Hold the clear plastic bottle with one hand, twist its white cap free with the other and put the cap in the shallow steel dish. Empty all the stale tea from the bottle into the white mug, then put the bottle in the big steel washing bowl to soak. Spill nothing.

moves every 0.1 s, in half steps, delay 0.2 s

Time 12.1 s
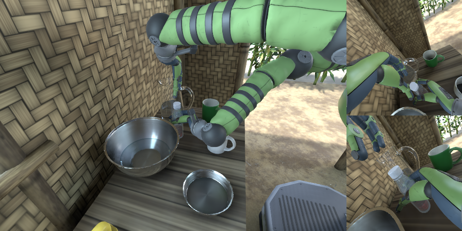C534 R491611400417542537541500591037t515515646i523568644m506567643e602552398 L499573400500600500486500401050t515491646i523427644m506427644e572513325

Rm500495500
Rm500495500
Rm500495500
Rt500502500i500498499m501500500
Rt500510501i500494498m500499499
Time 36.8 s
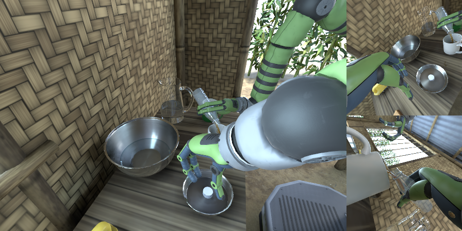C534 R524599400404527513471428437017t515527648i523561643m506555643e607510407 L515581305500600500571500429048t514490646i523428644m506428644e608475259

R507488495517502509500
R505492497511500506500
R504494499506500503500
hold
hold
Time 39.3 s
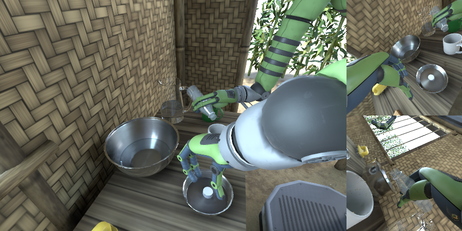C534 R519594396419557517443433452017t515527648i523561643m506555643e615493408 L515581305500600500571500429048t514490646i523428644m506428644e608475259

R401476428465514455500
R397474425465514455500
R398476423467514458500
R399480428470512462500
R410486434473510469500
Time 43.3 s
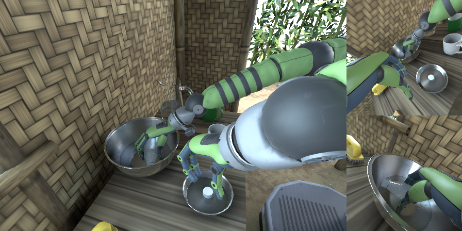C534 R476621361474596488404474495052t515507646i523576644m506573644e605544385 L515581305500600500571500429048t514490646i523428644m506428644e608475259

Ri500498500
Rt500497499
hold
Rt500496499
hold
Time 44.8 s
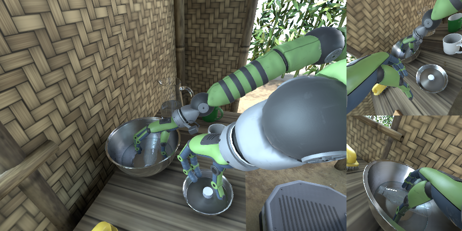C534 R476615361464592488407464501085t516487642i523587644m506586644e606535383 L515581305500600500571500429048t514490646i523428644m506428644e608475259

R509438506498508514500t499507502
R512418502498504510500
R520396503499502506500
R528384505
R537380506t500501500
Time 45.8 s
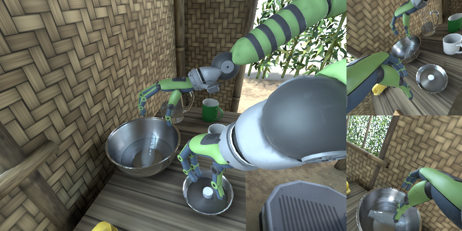C534 R485576363452587490413452508077t515495644i523587644m506586644e618499382 L515581305500600500571500429048t514490646i523428644m506428644e608475259

hold
hold
hold
hold
hold
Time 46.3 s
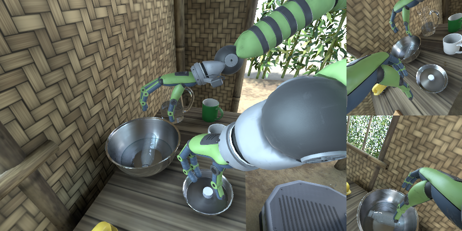C534 R486574363452587490412453507077t515495644i523587644m506586644e620495382 L515581305500600500571500429048t514490646i523428644m506428644e608475259

R502498500
hold
hold
hold
hold
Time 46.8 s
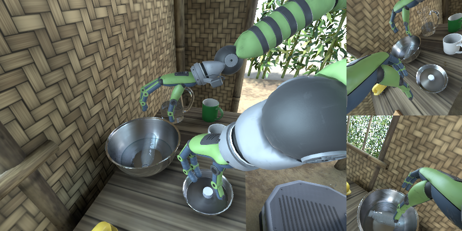C534 R486574363452587490412453507077t515495644i523587644m506586644e620495381 L515581305500600500571500429048t514490646i523428644m506428644e608475259

hold
hold
hold
hold
hold
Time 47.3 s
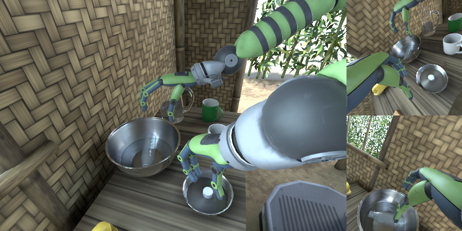C534 R486574363452587490412453507077t515495644i523587644m506586644e620495381 L515581305500600500571500429048t514490646i523428644m506428644e608475259

hold
hold
hold
hold
hold
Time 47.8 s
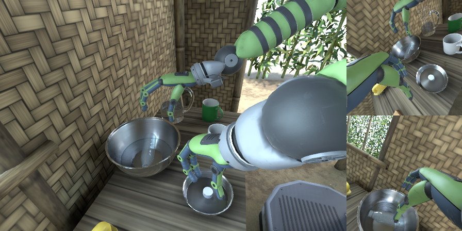C534 R486574363452587490412453507077t515495644i523587644m506586644e620495381 L515581305500600500571500429048t514490646i523428644m506428644e608475259

hold
hold
hold
hold
hold
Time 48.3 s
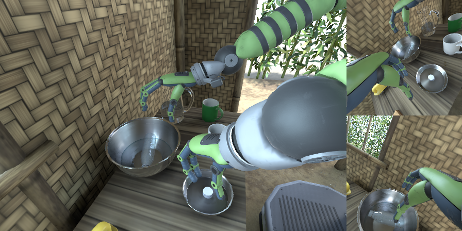C534 R486574363452587490412453507077t515495644i523587644m506586644e620495381 L515581305500600500571500429048t514490646i523428644m506428644e608475259

done
